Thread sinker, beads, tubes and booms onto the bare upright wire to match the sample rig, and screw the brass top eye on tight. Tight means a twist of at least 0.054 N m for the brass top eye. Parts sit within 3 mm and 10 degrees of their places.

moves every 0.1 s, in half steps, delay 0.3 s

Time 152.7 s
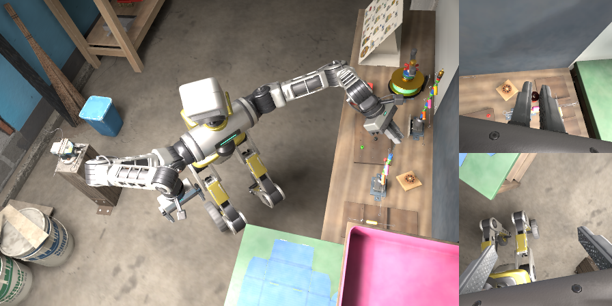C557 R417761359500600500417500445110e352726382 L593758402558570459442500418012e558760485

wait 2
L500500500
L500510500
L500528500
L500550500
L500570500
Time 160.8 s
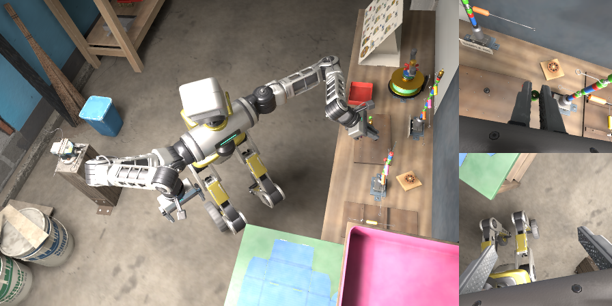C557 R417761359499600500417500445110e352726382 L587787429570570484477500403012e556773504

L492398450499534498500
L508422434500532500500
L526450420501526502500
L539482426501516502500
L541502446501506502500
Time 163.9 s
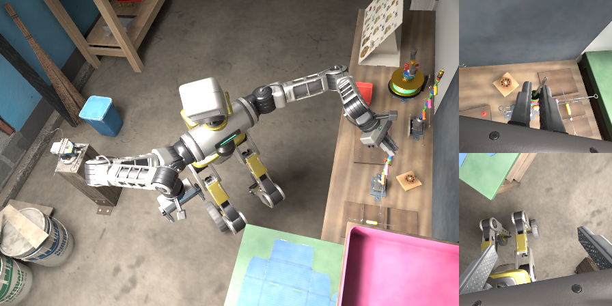C557 R417761359500600500417500445110e352726382 L593776403558571459442500419012e559771489

L497498503
L481492513
L464486525
L449486530500496500500
L442496523500490500500e497492511
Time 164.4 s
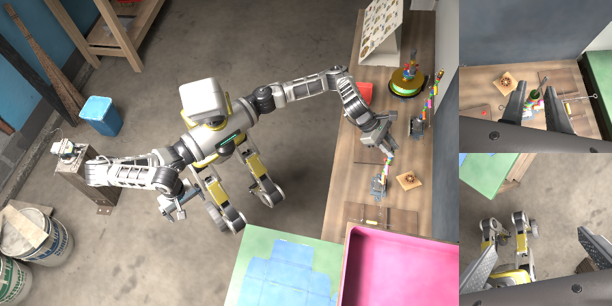C557 R417761359500600500417500445110e352726382 L592776403558571459442500418025e559771490

L449530494500484500500e501492485
L464564461501482502500
L479582442501484502500
L486586437501486502500
L488584439500488500500
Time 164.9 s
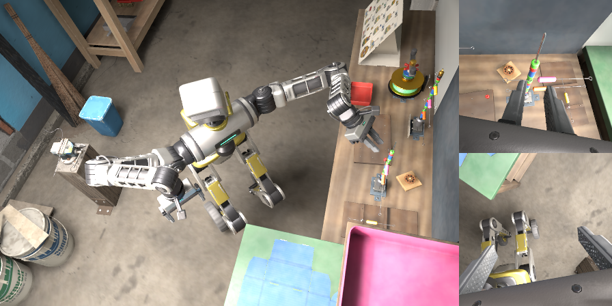C557 R417761359500600500417500445110e352726382 L579778406561570464449500414025e559770488

L490584438500488500503
L487584437500490500500
L485584435500490500500
L483582436501490502500
L479580437501490502500
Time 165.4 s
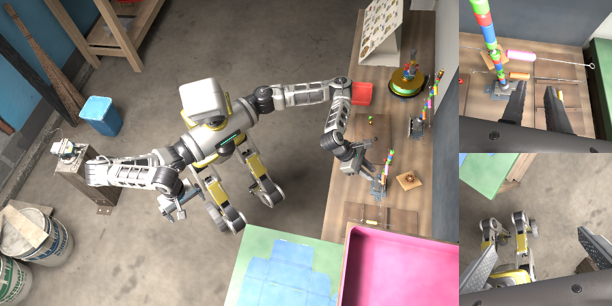C557 R417761359500600500417500445110e352726382 L575801389564571472460500408028e560776471

L479576435500486500500
L479574437499484498500e469530420
L487570456499488498500e474522441
L497560478499492498500e484522470
L504534492
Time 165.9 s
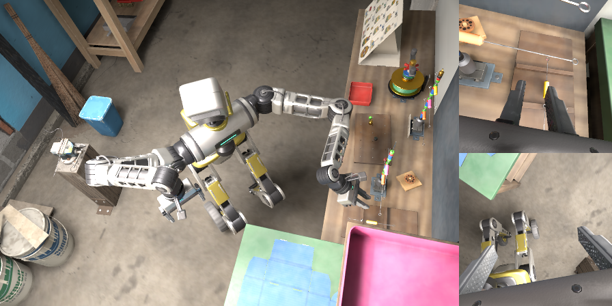C557 R417761359499600500417500445110e352726382 L570822372567572480471500404028e554785450

L501512497
hold
hold
L498516501500500500495
L496532501
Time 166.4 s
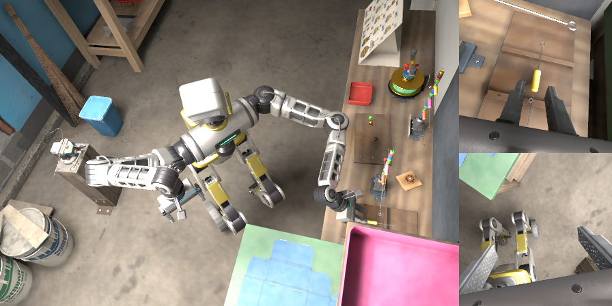C557 R417761359500600500417500445110e352727382 L569833368568571483476500403028e552788446

L498538501
L500532500
L500520500
hold
L500502500500502500497
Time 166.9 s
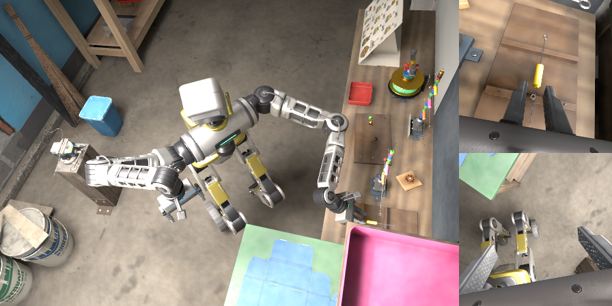C557 R417761359500600500417500445110e352727382 L569839368569571483476500403023e551791446

L500502500500502500495
L500500500500500500495
L500500500500500500495
L500500500500500500495
L500500500500500500496
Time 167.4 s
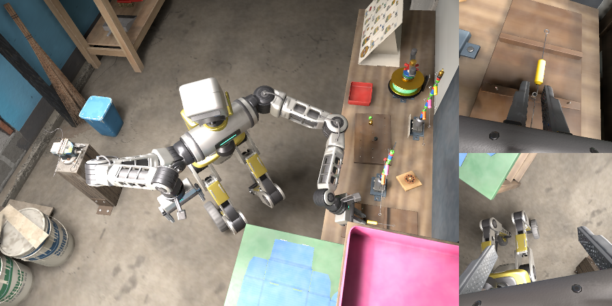C557 R417761359500600500417500445110e352727382 L569841368568571483475500403015e551792446

L500500500500500500497
hold
hold
hold
hold
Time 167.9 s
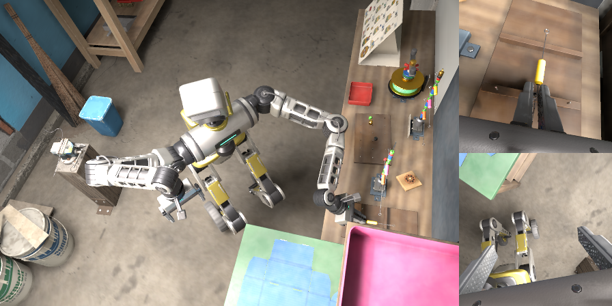C557 R417761359500600500417500445110e352727382 L569841368568571483475500403008e551792446

L500484500
L499464498499502498500
L494440487499510496500
L487424475498522494500
L484410463497530492500
L482402459496536493500
L485396467496538493500
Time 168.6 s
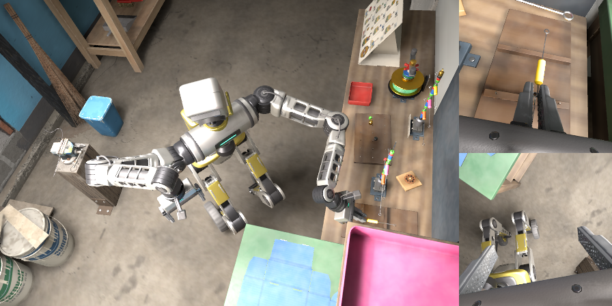C557 R417761359500600500417500445110e352727382 L568829365569569477468500405008e552787446

L490396482496540495500
L499394496496540495500e517452545
Re500500500 L505394509497540497500
L511394522497538499500
L517394532497538499500
